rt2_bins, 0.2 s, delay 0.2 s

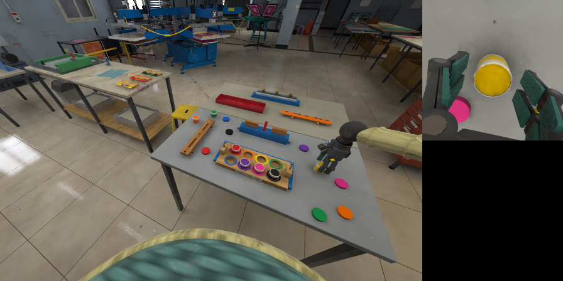R 731 -441 55, 0 1 -100, 98 -20 0, 72. Base. Head 14 43. Camera 131 19 678, 70 18 -69, 24 -97 0

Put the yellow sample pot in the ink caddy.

0 128 128 128 128 128 128 92 128 128 128 128 128
